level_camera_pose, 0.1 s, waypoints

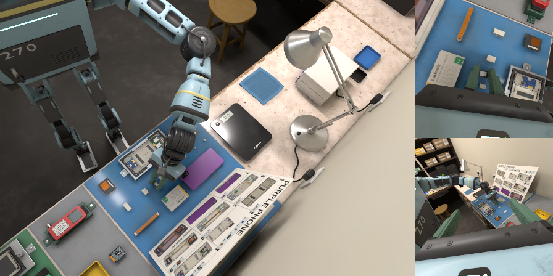R -478 631 222, 94 27 21, 21 2 -98, 110. L -56 997 245, -37 81 -46, -78 0 63, 22. Base. Camera 1027, 11 91 39, 99 -12 0
R381658306594527521521502402110 L486749311463581454422500563022 B500500500

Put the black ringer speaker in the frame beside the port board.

L484746313471581449413500550020
